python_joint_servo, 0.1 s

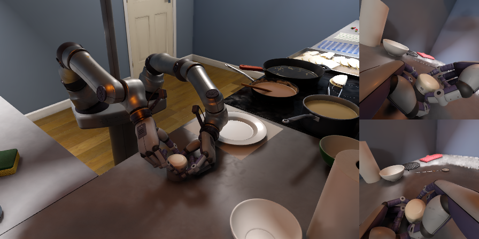R joints -9 53 56 145 -28 -104, 765 -56 50, 33 54 -77, 81 -59 -7, 37, tips 16 10 137, 26 92 138, 6 35 95, -11 30 85. L joints -8 72 30 53 39 -15, 773 -42 18, 1 -89 -46, -99 5 -12, 28, tips 17 -14 137, 26 -86 138, 5 -32 79, -11 -28 71. Camera 1311 -328 564, -76 40 -52, 47 88 0
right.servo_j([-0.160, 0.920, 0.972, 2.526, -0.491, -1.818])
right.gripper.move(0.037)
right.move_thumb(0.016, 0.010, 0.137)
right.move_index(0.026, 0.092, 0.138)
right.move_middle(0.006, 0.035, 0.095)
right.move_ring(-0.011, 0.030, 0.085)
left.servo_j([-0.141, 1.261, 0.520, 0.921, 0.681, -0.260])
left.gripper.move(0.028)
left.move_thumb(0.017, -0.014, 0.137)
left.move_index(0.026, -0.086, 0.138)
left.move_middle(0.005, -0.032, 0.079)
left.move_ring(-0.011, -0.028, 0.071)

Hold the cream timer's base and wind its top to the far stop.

right.servo_j([-0.115, 0.917, 1.001, 2.725, -0.414, -2.080])
right.gripper.move(0.030)
right.move_thumb(0.017, 0.016, 0.137)
right.move_index(0.026, 0.088, 0.138)
right.move_middle(0.005, 0.037, 0.099)
right.move_ring(-0.011, 0.031, 0.089)
left.servo_j([-0.141, 1.263, 0.518, 0.925, 0.679, -0.266])
left.gripper.move(0.013)
left.move_thumb(0.021, -0.051, 0.128)
left.move_index(0.023, -0.049, 0.127)
left.move_ring(-0.011, -0.028, 0.070)
